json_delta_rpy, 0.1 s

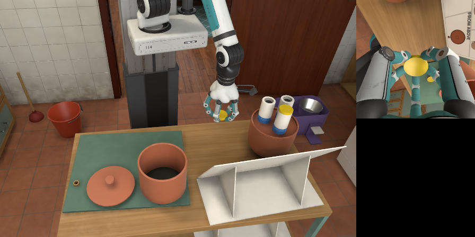R 523 144 201, 0 0 -100, 19 -98 0, 44, tips 0 -29 146, 29 -9 146, 18 25 146, -17 24 146, -28 -9 146. Base. Camera 1265 -246 922, -71 21 -67, 28 96 1

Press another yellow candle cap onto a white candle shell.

{"arm": {"position": {"x": 0.8, "y": 19.9, "z": 9.6}, "rotation": {"roll": 0.1, "pitch": 0.0, "yaw": 3.0}, "grip": 0.18}}
